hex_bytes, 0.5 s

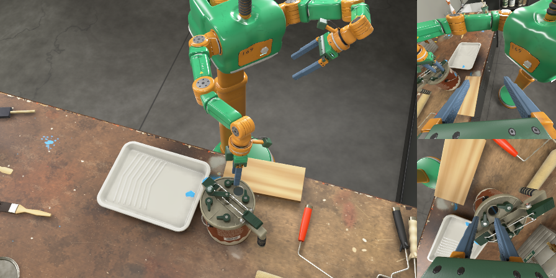R -4 1240 604, -11 98 -18, 9 -18 -98, 36. L 202 1071 905, -74 67 -1, 6 8 99, 80. Camera 1492, -6 85 51, 100 7 0

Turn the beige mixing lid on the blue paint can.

7FF7EE8078008008008BF8008017FF800800800000
